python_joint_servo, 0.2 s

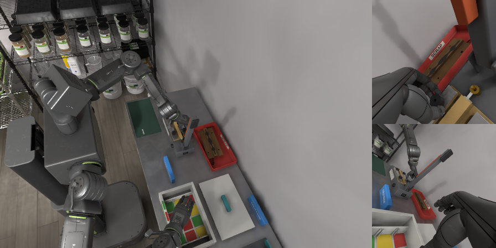R joints 119 119 -120 126 124 -47 -55, 365 -340 1041, 31 33 -89, 61 65 45, 81, tips 13 -11 103, 18 89 104, 3 89 105, -11 90 102, -24 88 86. L joints 98 34 -119 106 49 -52 81, 549 88 934, -1 0 -100, -98 20 1, 17, tips 12 -25 104, 20 -54 106, 5 -54 105, -8 -34 49, -18 -34 44. Torso joints 753. Base. Camera 232 -575 1978, 26 54 -80, 93 -35 7
right.servo_j([2.073, 2.069, -2.089, 2.192, 2.169, -0.824, -0.959])
right.gripper.move(0.081)
right.move_thumb(0.013, -0.011, 0.103)
right.move_index(0.018, 0.089, 0.104)
right.move_middle(0.003, 0.089, 0.105)
right.move_ring(-0.011, 0.090, 0.102)
right.move_little(-0.024, 0.088, 0.086)
left.servo_j([1.708, 0.589, -2.070, 1.845, 0.860, -0.901, 1.408])
left.gripper.move(0.017)
left.move_thumb(0.012, -0.025, 0.104)
left.move_index(0.020, -0.054, 0.106)
left.move_middle(0.005, -0.054, 0.105)
left.move_ring(-0.008, -0.034, 0.049)
left.move_little(-0.018, -0.034, 0.044)
torso.move(0.753)
base.move(0.000, 0.000, 0.000)

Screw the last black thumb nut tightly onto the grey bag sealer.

right.servo_j([2.073, 2.070, -2.088, 2.192, 2.169, -0.825, -0.959])
right.move_thumb(0.013, -0.010, 0.104)
right.move_little(-0.023, 0.088, 0.086)
left.servo_j([1.790, 0.623, -2.194, 1.768, 1.197, -0.495, 0.711])
left.gripper.move(0.002)
left.move_thumb(0.014, -0.041, 0.099)
left.move_index(0.018, -0.043, 0.102)
left.move_middle(0.005, -0.046, 0.102)
left.move_ring(-0.008, -0.035, 0.048)
left.move_little(-0.018, -0.034, 0.043)
